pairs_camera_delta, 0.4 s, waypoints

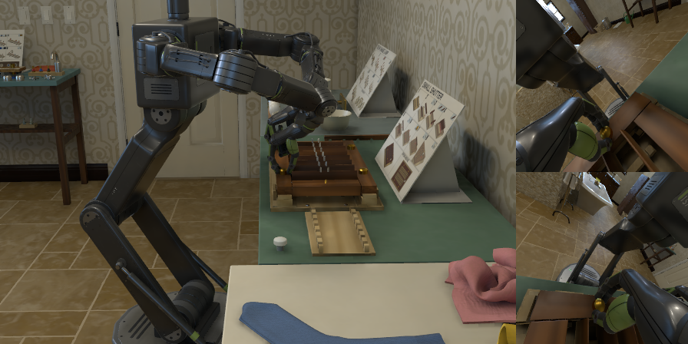R 70 -8 1766, 1 95 31, -89 -13 43, 17, tips 15 29 124, 23 61 125, 6 61 126, -10 41 57, -22 41 51. L 72 -85 2008, 0 96 30, 97 7 -24, 17, tips 15 -29 124, 24 -62 125, 7 -61 125, -10 -43 56, -22 -42 51. Base. Camera 588, -2 -95 -30

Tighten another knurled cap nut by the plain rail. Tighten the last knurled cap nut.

R: position x=+1 y=+0 z=-1 rotation rx=+1.0 ry=+50.2 rz=+15.5 grip=-15 thumb thumb_x=+2 thumb_y=+16 thumb_z=-5 index index_x=-1 index_y=-8 index_z=-2 middle middle_x=+0 middle_y=-9 middle_z=-4 ring ring_x=+0 ring_y=+2 ring_z=-1 little little_x=+0 little_y=+1 little_z=+0 | L: position x=-1 y=+0 z=+0 rotation rx=+1.3 ry=+50.6 rz=+15.2 grip=-15 thumb thumb_x=+1 thumb_y=-16 thumb_z=-4 index index_x=-1 index_y=+8 index_z=-2 middle middle_x=-1 middle_y=+6 middle_z=-3 ring ring_x=+0 ring_y=+0 ring_z=+0 little little_x=+0 little_y=+0 little_z=+0 | base forward=+0 left=+0 turn_left=+0.0
